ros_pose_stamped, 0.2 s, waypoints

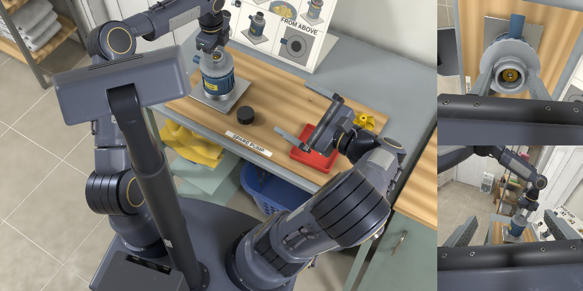R 331 -140 362, 37 92 -7, 85 -31 42, 110. L 600 167 164, 0 0 -100, 98 -18 0, 54. Camera -342 -284 1244, 50 26 -83, 35 -93 -8
right_pose: {position: {x: 0.3313, y: -0.1405, z: 0.3615}, orientation: {x: -0.504, y: -0.530, z: -0.634, w: 0.250}}
right_gripper: {position: 0.1100}
left_pose: {position: {x: 0.6001, y: 0.1670, z: 0.1636}, orientation: {x: -0.768, y: -0.640, z: 0.000, w: 0.000}}
left_gripper: {position: 0.0536}

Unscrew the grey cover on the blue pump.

right_pose: {position: {x: 0.3315, y: -0.1405, z: 0.3614}, orientation: {x: -0.504, y: -0.530, z: -0.634, w: 0.250}}
left_pose: {position: {x: 0.6003, y: 0.1665, z: 0.1637}, orientation: {x: -0.608, y: -0.794, z: 0.001, w: 0.001}}
left_gripper: {position: 0.0437}
